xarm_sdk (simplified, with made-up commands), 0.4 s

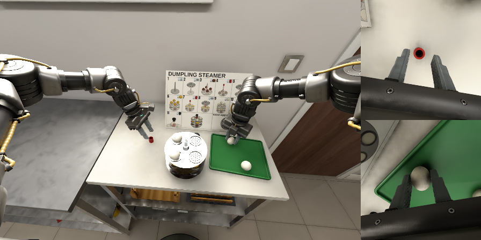R 578 -200 32, 0 0 -100, -60 -80 0, 32. L 556 201 63, -8 -33 -94, -97 24 0, 38. Base. Camera 132 8 583, 71 7 -70, 9 -100 0
right.set_servo_cartesian([578.3, -200.1, 31.8, 179.9, 0.2, -36.7])
right.set_gripper_position(249)
left.set_servo_cartesian([555.8, 201.2, 63.3, 179.9, -20.1, -104.1])
left.set_gripper_position(294)
base.move(0.0, 0.0, 0.0)

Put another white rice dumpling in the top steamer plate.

right.set_servo_cartesian([549.0, -169.5, 99.6, 179.9, 0.0, -36.7])
right.set_gripper_position(237)
left.set_servo_cartesian([555.5, 201.5, 63.5, 180.0, -20.1, -104.1])
base.move(0.1, 0.0, 0.0)
